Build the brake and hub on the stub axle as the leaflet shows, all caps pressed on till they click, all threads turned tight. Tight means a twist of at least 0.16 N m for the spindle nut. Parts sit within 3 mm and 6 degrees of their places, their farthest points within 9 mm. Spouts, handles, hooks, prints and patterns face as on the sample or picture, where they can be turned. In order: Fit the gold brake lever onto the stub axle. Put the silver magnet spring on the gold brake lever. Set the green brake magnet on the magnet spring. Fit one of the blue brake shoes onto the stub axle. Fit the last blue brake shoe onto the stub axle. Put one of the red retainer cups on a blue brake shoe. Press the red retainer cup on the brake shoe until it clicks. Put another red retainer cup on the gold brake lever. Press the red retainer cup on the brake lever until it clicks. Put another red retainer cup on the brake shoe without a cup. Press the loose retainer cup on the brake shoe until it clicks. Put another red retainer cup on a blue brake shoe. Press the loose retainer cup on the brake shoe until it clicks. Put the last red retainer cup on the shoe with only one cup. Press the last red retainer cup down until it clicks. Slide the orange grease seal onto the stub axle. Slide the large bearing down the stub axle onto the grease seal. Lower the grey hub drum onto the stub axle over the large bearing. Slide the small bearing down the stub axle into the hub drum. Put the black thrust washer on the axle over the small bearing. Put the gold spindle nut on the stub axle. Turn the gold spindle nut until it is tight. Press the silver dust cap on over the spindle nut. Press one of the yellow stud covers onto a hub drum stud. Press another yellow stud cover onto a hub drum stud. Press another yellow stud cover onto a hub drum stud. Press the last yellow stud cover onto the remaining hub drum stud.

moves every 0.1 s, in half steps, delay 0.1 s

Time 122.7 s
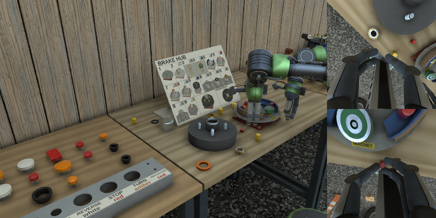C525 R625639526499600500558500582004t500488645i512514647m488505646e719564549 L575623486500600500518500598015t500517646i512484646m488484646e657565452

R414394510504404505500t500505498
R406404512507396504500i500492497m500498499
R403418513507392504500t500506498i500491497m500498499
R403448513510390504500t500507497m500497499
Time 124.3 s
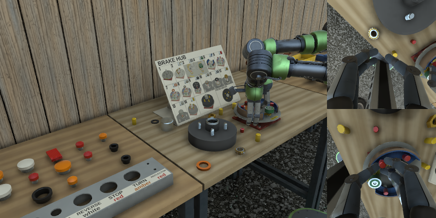C525 R593631529491600504443492582002t500489645i512513647m488503644e673561546 L575623486500600500518500598015t500517646i512484646m488484646e657565451

R506500499499500502500
R507504500
R507512500
R507520500499500502500
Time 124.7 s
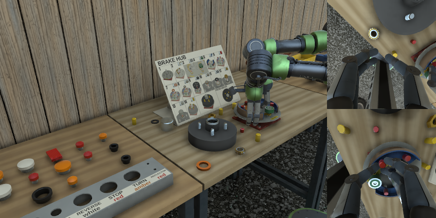C525 R593631529491600503443492582003t500488645i512513647m488504645e673561546 L575623486500600500518500598015t500517646i512484646m488484646e657565452

R504522500
R503518499
R503512499t500502499i500492497
Ri500493497
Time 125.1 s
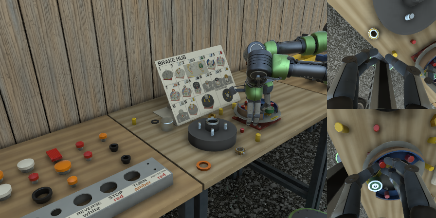C525 R593634529490599503443492582003t500489645i512514647m488504645e674561546 L575623486500600500518500598015t500517646i512484646m488484646e657565452

Ri500491497
Rt500502499m500499499
Rt500503499i500490496m500498499
Rt500504499i500489496
